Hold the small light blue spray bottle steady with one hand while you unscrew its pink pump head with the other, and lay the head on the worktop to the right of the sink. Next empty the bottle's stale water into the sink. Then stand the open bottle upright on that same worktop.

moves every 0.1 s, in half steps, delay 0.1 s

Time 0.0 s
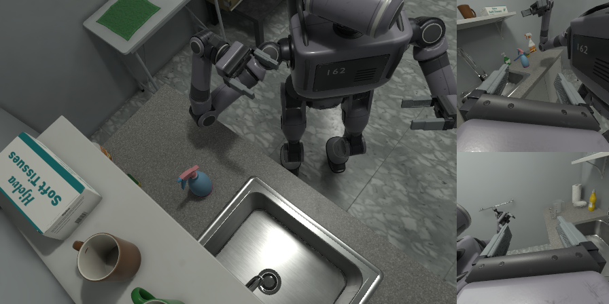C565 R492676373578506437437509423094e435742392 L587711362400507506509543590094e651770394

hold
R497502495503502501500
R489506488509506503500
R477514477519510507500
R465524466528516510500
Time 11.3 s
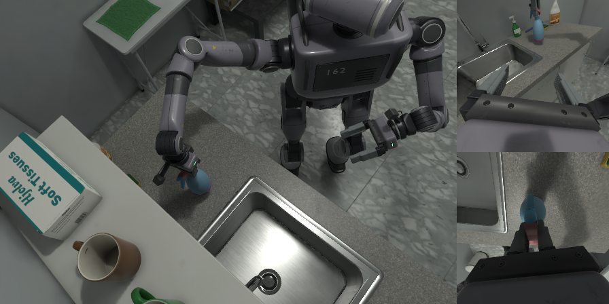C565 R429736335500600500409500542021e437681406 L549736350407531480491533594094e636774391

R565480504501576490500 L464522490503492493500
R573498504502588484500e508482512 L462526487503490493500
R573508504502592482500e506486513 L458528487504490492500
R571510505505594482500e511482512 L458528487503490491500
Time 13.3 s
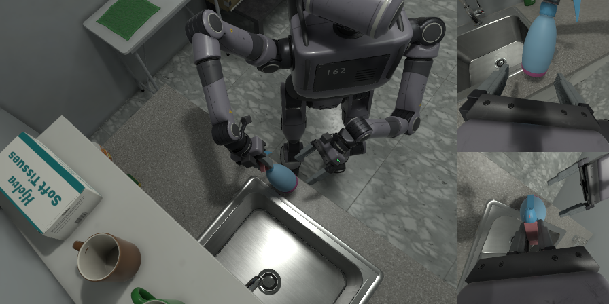C565 R489740338546588487589455507021e453663410 L517757341423552463474528592094e611772388

hold
L485510496499500503500
R500498500499500498500 L464522493e492496498
L443534488499500503500e484486491
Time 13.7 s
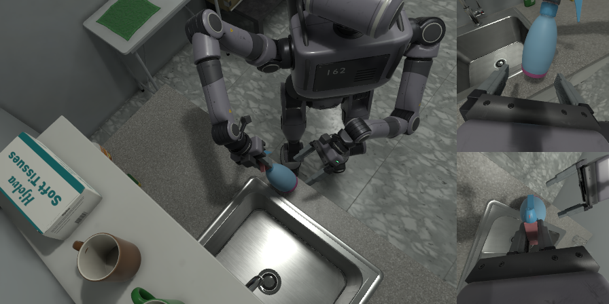C565 R489740338546588487589455508021e453663410 L515759340422551463474528592094e611772388

L434538481498500504500e480478485
L433540475e477470480
L439536474e477460472
L452528479e480460475
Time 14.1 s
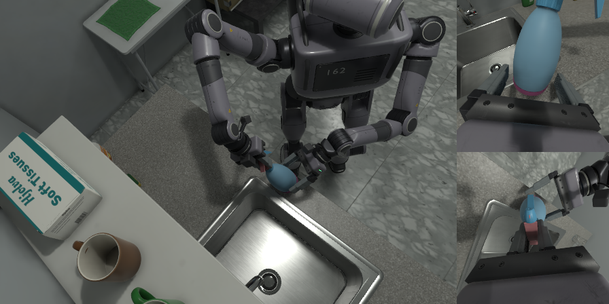C565 R489740338546588487589454508021e453663410 L502767336422549462473528592094e606768385

L468520485e487470480
L483508492e493482490
hold
hold
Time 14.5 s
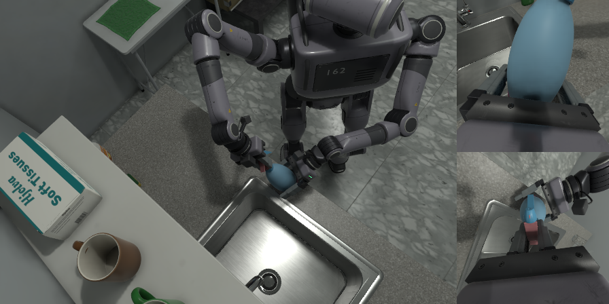C565 R489740338546588487589454508021e453663410 L496770333422549462473528592094e603761381

L501500502500500500493
hold
L500500500
hold
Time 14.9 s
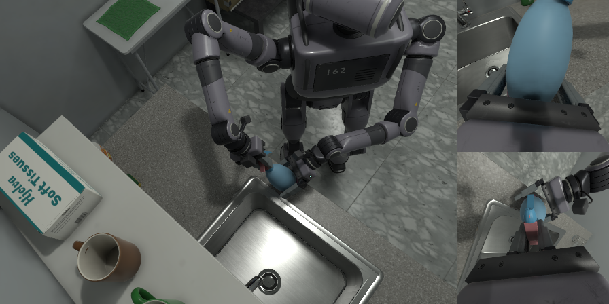C565 R489740338546588487589454508021e453663410 L496770333422549462473528592094e603761381

hold
L500500500500500500493
hold
L500500500500500500493
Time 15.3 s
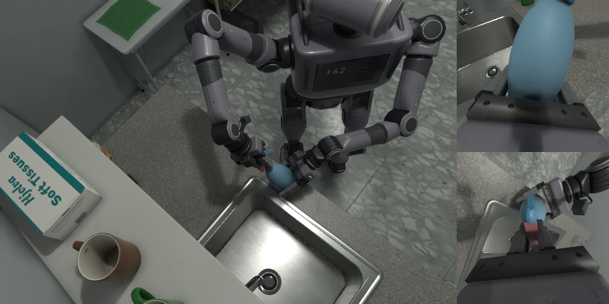C565 R489740338546588487589454508021e453663410 L496770333422549462473528592081e603761381

hold
hold
R500498500499500498500
L500500500500500500493
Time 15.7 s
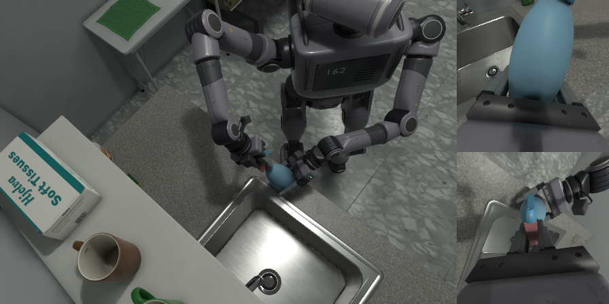C565 R489740338546588487589454508021e453663410 L496770333422549462473528592079e603761381

hold
hold
R502498499490482499500
R502498499479460505500
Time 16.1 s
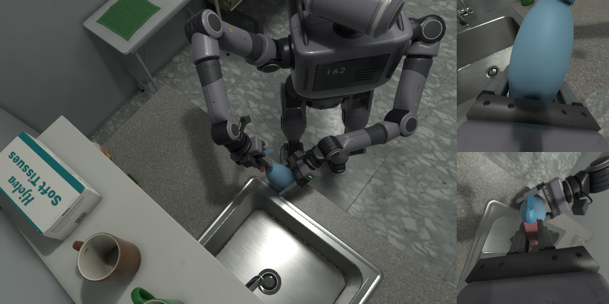C565 R489740338546588487589454508021e453663410 L496770333422549462473528592078e603761381

R500500500462430509500
R500500500450408512500
R499500503444396514500 L499502506503506498492
R501498502442390515500
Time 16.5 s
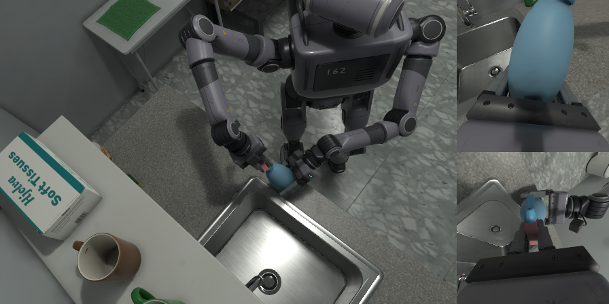C565 R489740338547587487574469560021e447667411 L496770332422548459470529591077e603762382

R500498500444394514500
R499498498446400512500
R500500500446402512500
R500500500447404514500 L500500500
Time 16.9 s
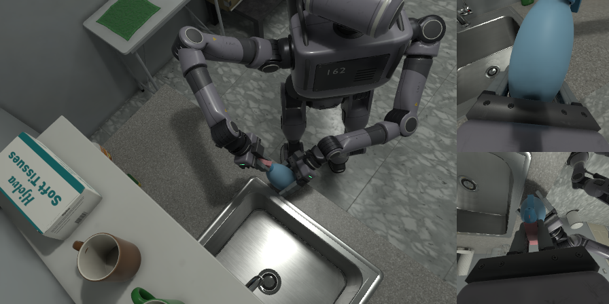C565 R489739338547587487512508599021e438677411 L496770333422549462473528592076e603761381

R502498499447404514500e475542495
R500498500447402514500
R499500498447402514500
R499500498447402514500 L500500500
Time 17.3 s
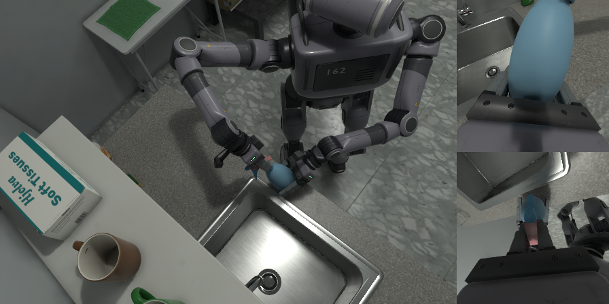C565 R489739338547587488445540574021e433686410 L496770333422549462473528592076e604761381

R499498498447402514500
R500498500446402512500
R500500500444402514500 L500500500500500500500
R500500500444402514500
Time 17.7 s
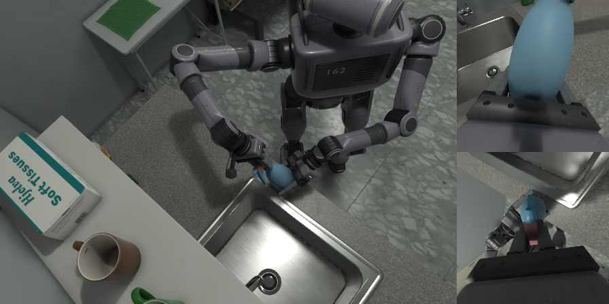C565 R489739338547587488412548503021e430691409 L496770333422549462473528592076e603761381

R502498499446402512500e492524496
R499498498446402512500
R499498498446402512500
R500498500444400514500
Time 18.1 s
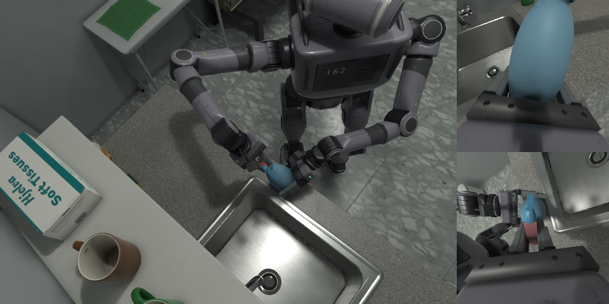C565 R489739338547588488433526430021e429696408 L496770333422549462473529592076e603761381

R502498499444400514500
R502498499446400512500
R499498498446402512500
R500498500445402511500e494520499
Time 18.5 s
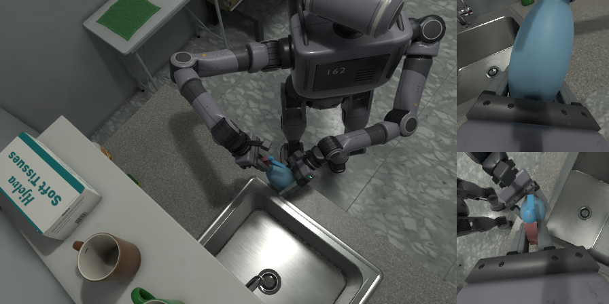C565 R489739338546588488487493401021e428698407 L496770333422549462473528592076e603761381

R500498500446402512500
R502498499446400512500
R502498499446400512500
R500498500447400511500
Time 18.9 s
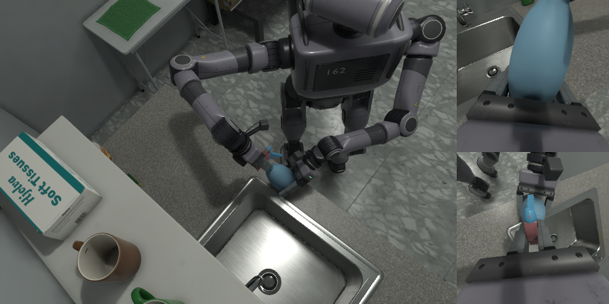C565 R489739338546588488562458433021e428700407 L496770333422549462473528592076e603761381

R497496499447400511500
R497496499447402511500e496516501
R497492499449408510500
R496490501456420510500
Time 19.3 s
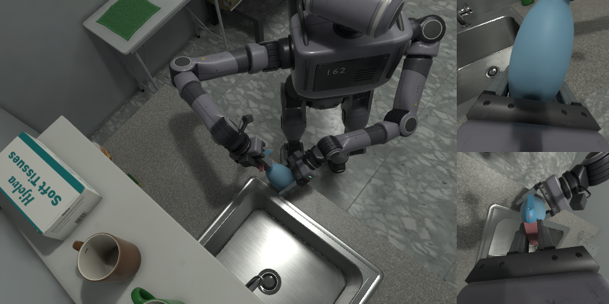C565 R489739338546588488588453497021e427702406 L496770333422549462473528592076e603761381

R497490499473452506500
R498496501489480502500
hold
hold
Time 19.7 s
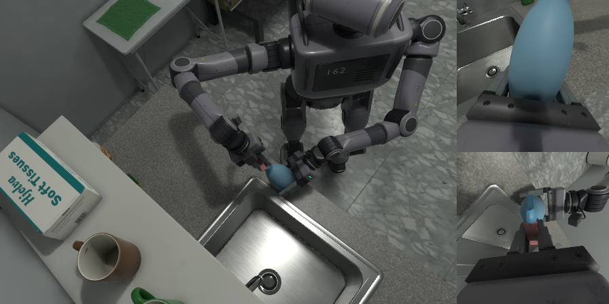C565 R488737338547587487583461539021e427703407 L496771333422549462473528592076e603761381

hold
hold
hold
hold
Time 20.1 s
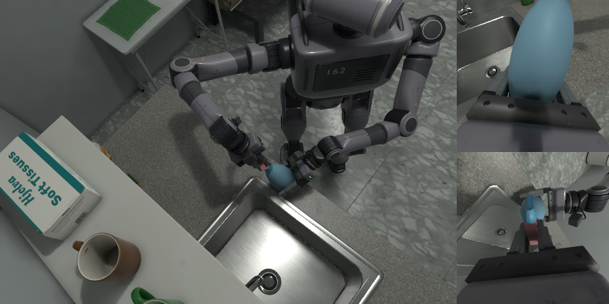C565 R488738338547587487583461539021e427703407 L496770333422549462473528592076e603761381

hold
hold
hold
hold
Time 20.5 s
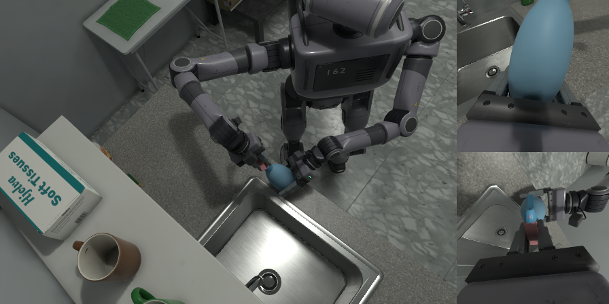C565 R488738338547587487583461539021e427703407 L496770333422549462473528592076e603761381

hold
hold
hold
R491478504502502499508
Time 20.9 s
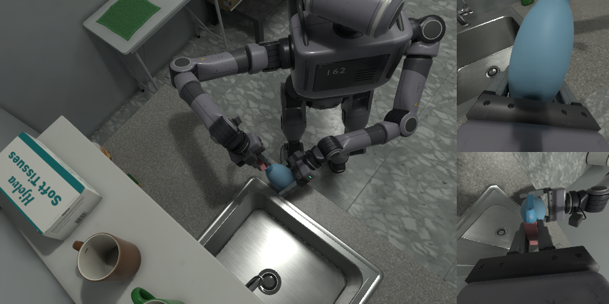C565 R488738338547587487583461539021e427703407 L496770333422549462473528592076e603761381

R477454506503508498500
R461428510517534496500
R451410514533560492500
R447400514544580490500
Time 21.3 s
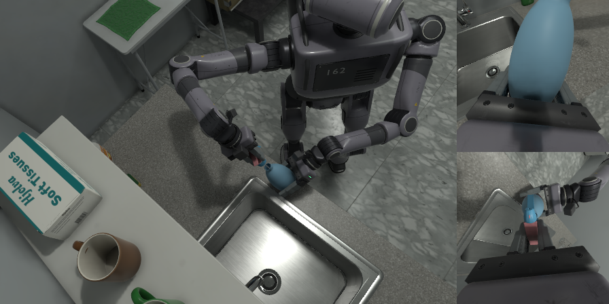C565 R482727340547587486587456522021e427702408 L496770333422549462473528592076e603761381

R447400514547588488500e508472504
R440412511544592490508e508474504
R435434508539594493500e506478508
R431476498528592498500e495498518
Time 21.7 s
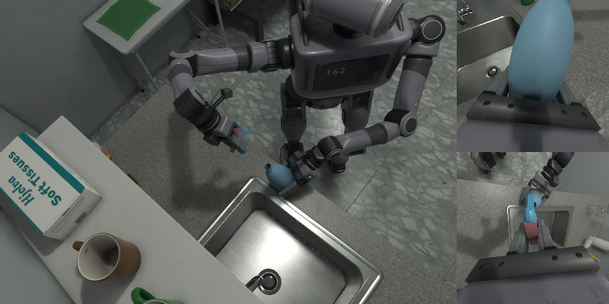C565 R470707342546588485575453453022e428697410 L496771333422549462473528592076e603761381

R428516490519588504500
R428538486514588503500
R432542485508588502500
R435542486504588499500
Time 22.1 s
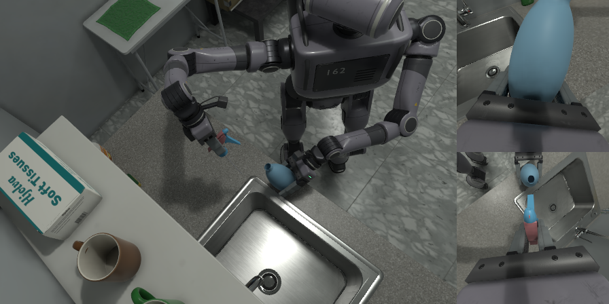C565 R456710340532591472530463412022e426699414 L496770333422549462473528592076e603761381

R432542485501588494500
R432542485497586492500
R432542485493586490500
R435540486489586488500
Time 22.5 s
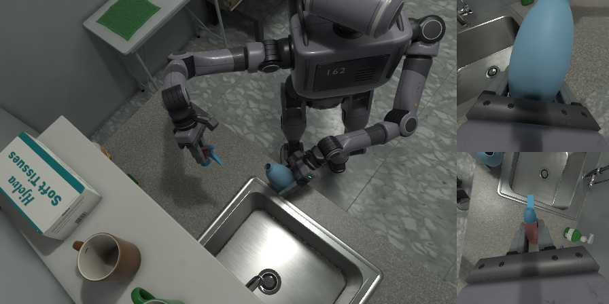C565 R441719337513590458471463412022e423709419 L496770333422549462473528592076e603761381

R433540487487586485500
R431540486480584482500
R431542486478582481500
R431540486474578479500e502560521
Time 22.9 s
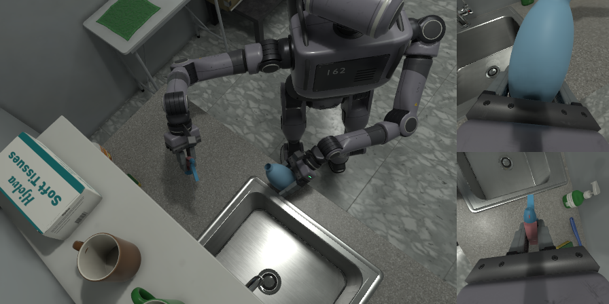C565 R429727335497585447427462444022e421722422 L496770333422549462473528592076e603761381

R428540486469576480500
R424542488465574480500
R426546487461570478500
R433558487460566474500
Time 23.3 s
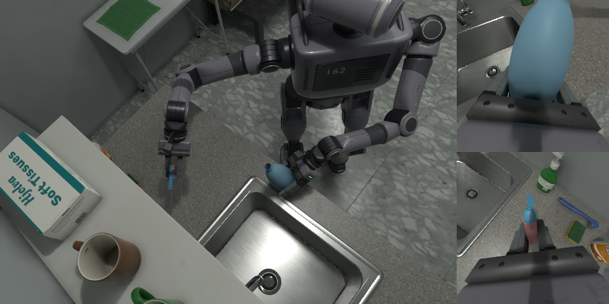C565 R414735332476574437405469499022e422735426 L496770333422549462473528592076e603761381

R443574490462560472500
R465586495473540482500
R486590500e519548528
R503582508497504499500
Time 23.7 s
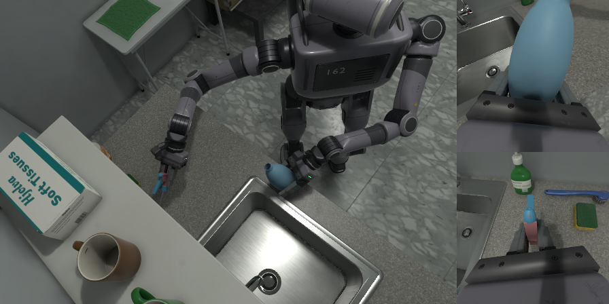C565 R402753330461563433410492544022e426749431 L496770333422549462473528592076e603761381

R508572516
R515562522
R516558523
R513556520
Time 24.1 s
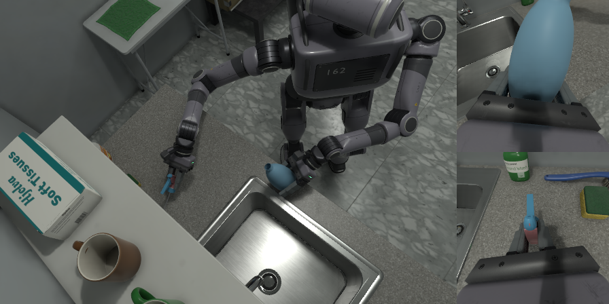C565 R404767333461562432411492544022e431757437 L496770333422549462473528592076e603761381

R508556516
R504548509
R503536505
R501520502
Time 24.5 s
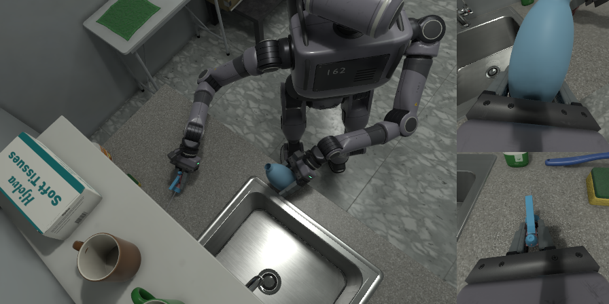C565 R405776336460561432411492544022e435763442 L496770333422549462473528592076e603761381

hold
hold
R501510502505500497520
R501504502507500496528
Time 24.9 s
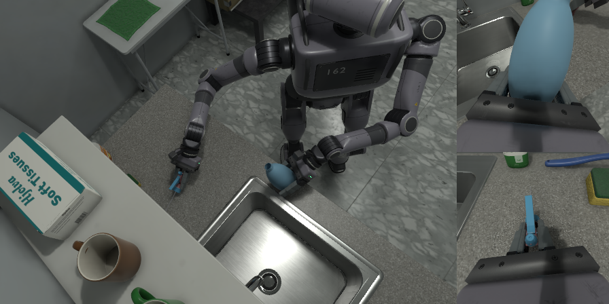C565 R405776336460561431411491544022e435764442 L496770333422549462473528592076e603761381

R501502502
hold
hold
hold
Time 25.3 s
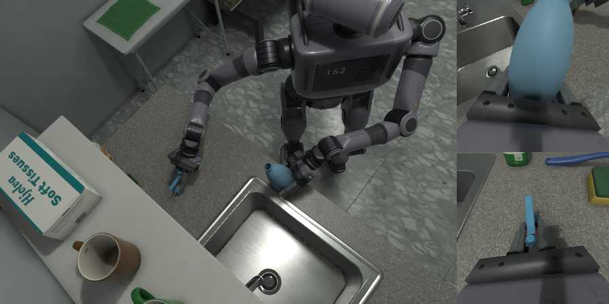C565 R405776336461562432411492544022e435763442 L496770333422549462473528592076e603761381

hold
R501502502503500501500
hold
R501496502500500500500
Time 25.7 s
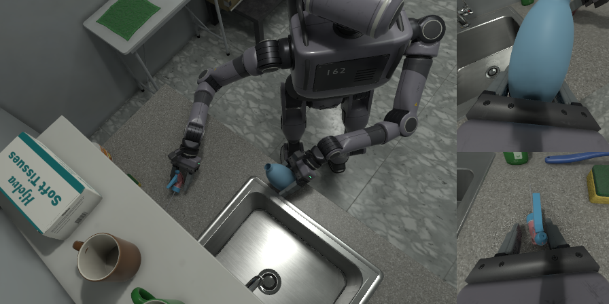C565 R405777336460563433411491544050e435763442 L496770333422549462473528592076e603761381

R508484516 L502498499501502502500
R520468533 L502496499502502506500
R533448553 L504492495504504509500
R547436562500496500500 L504492495506506513500
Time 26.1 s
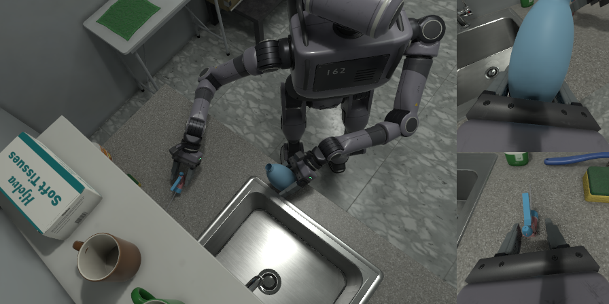C565 R408772341461563433411491544050e435763444 L496770332420547463473526593076e604761381

R569438545496478498500 L506490494507508517500
R589446517494462494500 L506488494508508519500
R596456493490452492500e502496513 L506486491510510522500
R595468480490448492540 L506486491508510523500
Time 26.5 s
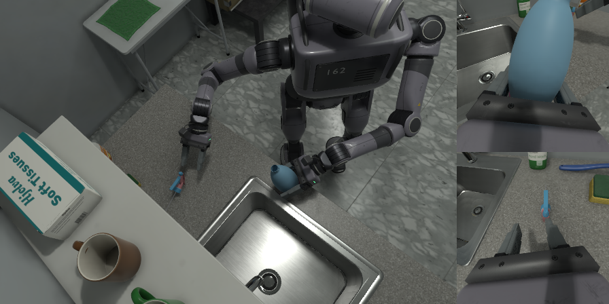C565 R423760348475561425404495528050e438764451 L497767331413539470476518595076e607762381

R594472475490444492500 L506486491510510525500
R593472476488444493500 L506484491510510525500
R594472478487446492500 L508484490510508522500
R595472480489446491500 L507486493508508519500
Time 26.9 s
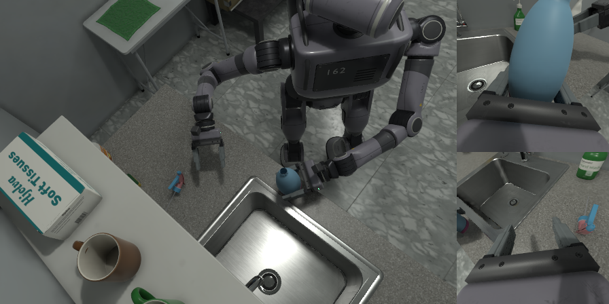C565 R443754344509555417401500490089e437763450 L499764329406525479480508598076e608764382

R593470481490446492500 L504488495506508516500
R591470482490446492500 L504492495505506514500
R591472485490446492500 L502494496504504509500
R591472485489446491500 L502496499502502506500
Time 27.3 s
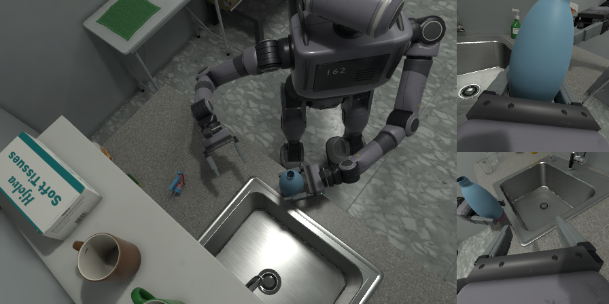C565 R462748340543548423412503453090e434761443 L500762327403516484484501599076e607766383

R592472486487446492500 L500496500502502503500
R590472487488448493500
R584474489490450492500
R575476490490454492500e481458440
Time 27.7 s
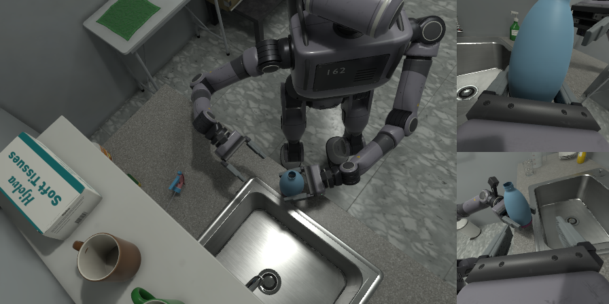C565 R481742337571540442436502423090e430756432 L500762327402514485485500599076e606766384

R558480492491464494500e486464451
R538486496495476496500e494478463
R521492498499486498500
R507498500
